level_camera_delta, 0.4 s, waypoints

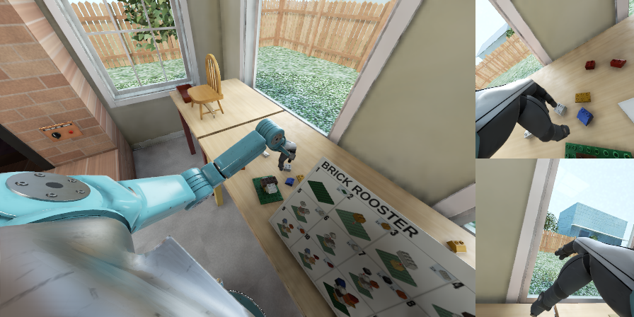R 601 271 76, 41 71 58, 87 -50 1, 96, tips 15 -12 123, 21 106 124, 4 106 125. L 198 486 436, 9 99 -10, -70 -1 -71, 28, tips 15 -17 124, 15 -77 125, 6 -43 74. Base. Head 36 46. Camera 584, 0 72 69, 100 0 0

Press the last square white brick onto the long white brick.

R500500500t500500500 L528515540477466468501t500501500i500500500m500500500
